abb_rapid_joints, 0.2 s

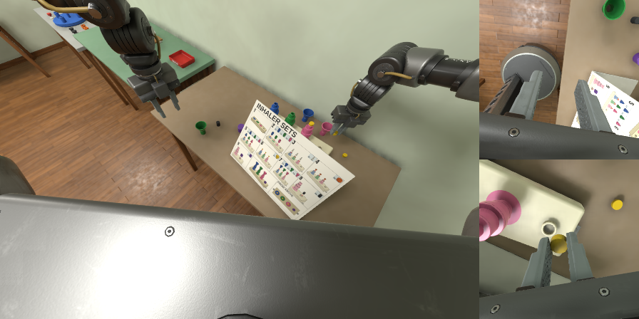R joints 96 39 -114 84 -70 7 -45, 570 -359 1006, 0 0 -100, 0 -100 0, 19. L joints 122 36 -117 118 -72 19 34, 471 261 1171, 0 0 -100, 71 -71 0, 40. Torso joints 863. Camera 115 6 1540, 47 4 -88, 9 -100 0
T_ROB_R: MoveAbsJ [95.7,39.2,-114.4,83.6,-69.8,6.8,-45.1], vmax, fine, tool0;
T_ROB_R: g_MoveTo 19.1;
T_ROB_L: MoveAbsJ [122.4,36.3,-116.8,118.0,-72.1,19.4,33.7], vmax, fine, tool0;
T_ROB_L: g_MoveTo 39.9;
Set_torso [863.4];

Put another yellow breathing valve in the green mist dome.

T_ROB_R: MoveAbsJ [97.6,31.9,-113.5,79.1,-71.9,10.2,-42.3], vmax, fine, tool0;
T_ROB_R: g_MoveTo 13.2;
